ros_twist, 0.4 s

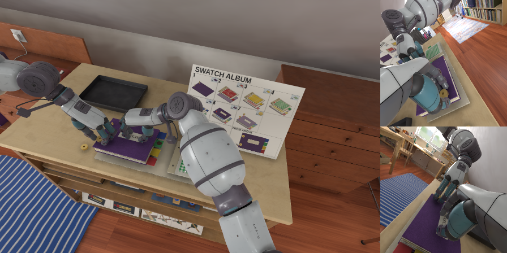R 693 4 100, -4 29 -96, -15 95 29, 27, tips 21 34 154, 30 81 155, 6 82 154. L 638 120 92, 2 1 -100, -20 98 1, 23, tips 22 -37 153, 33 -80 154, 9 -81 154. Base. Camera 369 -301 672, 61 19 -77, 37 -92 7

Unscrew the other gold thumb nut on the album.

right_twist: {linear: {x: 0.000, y: 0.000, z: 0.000}, angular: {x: 0.00, y: 0.00, z: 0.00}}
right_gripper: {position: 0.031}
right_thumb: {thumb_x: 0.000, thumb_y: 0.000, thumb_z: 0.000}
right_index: {index_x: 0.000, index_y: 0.000, index_z: 0.000}
right_middle: {middle_x: 0.000, middle_y: 0.000, middle_z: 0.000}
left_twist: {linear: {x: 0.000, y: 0.000, z: -0.001}, angular: {x: -0.01, y: 0.02, z: -1.58}}
left_gripper: {position: 0.032}
left_thumb: {thumb_x: 0.002, thumb_y: -0.003, thumb_z: -0.001}
left_index: {index_x: 0.001, index_y: -0.004, index_z: 0.000}
left_middle: {middle_x: 0.000, middle_y: 0.000, middle_z: 0.000}
cmd_vel: {linear: {x: 0.000, y: 0.000}, angular: {z: 0.000}}
